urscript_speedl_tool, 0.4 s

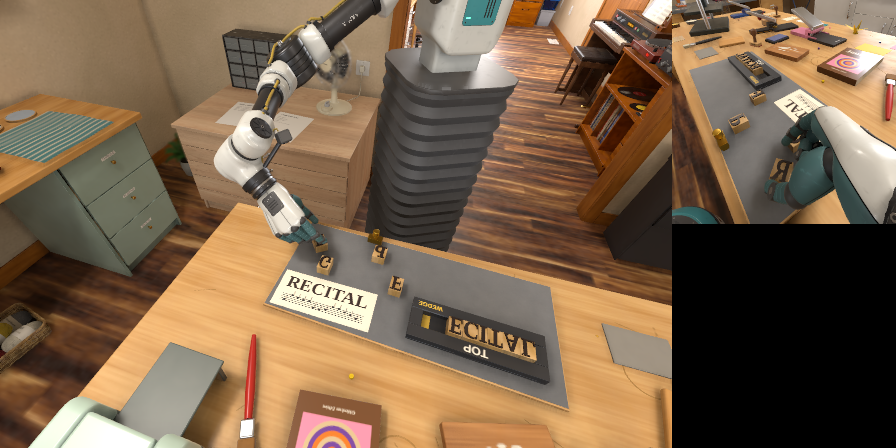R -29 493 480, 60 78 20, 32 0 -95, 31, tips 15 15 124, 15 79 125, 7 44 74, -10 40 66, -22 39 60. Base. Camera 559, 2 70 71, 100 -2 0

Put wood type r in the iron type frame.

speedl(in_tool([0.001, 0.003, 0.001, 0.00, 0.00, 0.00]), a=5)
rq_move(172)
set_thumb([0.000, 0.000, 0.000])
set_index([0.000, 0.000, 0.000])
set_middle([0.000, 0.000, 0.000])
set_ring([0.000, 0.000, 0.000])
set_little([0.000, 0.000, 0.000])
set_base([0.000, 0.000, 0.000])
